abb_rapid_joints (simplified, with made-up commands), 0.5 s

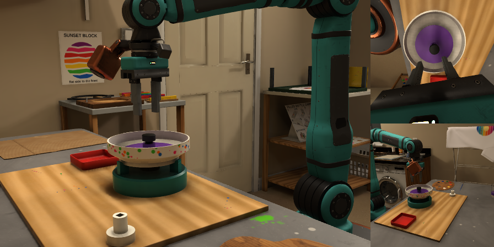R joints 34 -4 105 0 79 64, 520 -310 193, 0 0 -100, 99 -15 0, 48. Camera 1222 253 316, -83 -54 -18, -54 84 -2
MoveAbsJ [34.0,-4.0,104.7,-0.2,79.1,64.4], v10, fine, tool0;
g_MoveTo 47.7;

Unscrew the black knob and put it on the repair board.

MoveAbsJ [32.3,-3.3,107.3,0.3,75.9,71.2], v80, fine, tool0;
